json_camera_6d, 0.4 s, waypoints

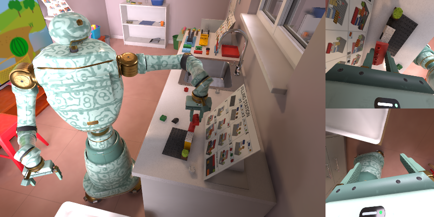R -569 351 909, -2 77 64, -96 16 -21, 110. L 158 50 889, -1 77 64, -100 -7 6, 31. Base. Camera 1196, 1 -77 -64
{"right": {"position": [-0.569, 0.351, 0.909], "rotation": [0.266, 0.622, -0.736, -0.964, 0.160, -0.213], "gripper": 0.110}, "left": {"position": [0.158, 0.050, 0.889], "rotation": [-0.093, 0.636, -0.766, -0.996, -0.069, 0.063], "gripper": 0.031}, "base": [0.000, 0.000, 0.000]}

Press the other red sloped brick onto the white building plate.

{"right": {"position": [-0.569, 0.351, 0.909], "rotation": [0.266, 0.622, -0.737, -0.964, 0.160, -0.213], "gripper": 0.110}, "left": {"position": [0.138, 0.099, 0.887], "rotation": [-0.311, 0.602, -0.735, -0.950, -0.208, 0.231], "gripper": 0.000}, "base": [0.000, 0.000, 0.000]}
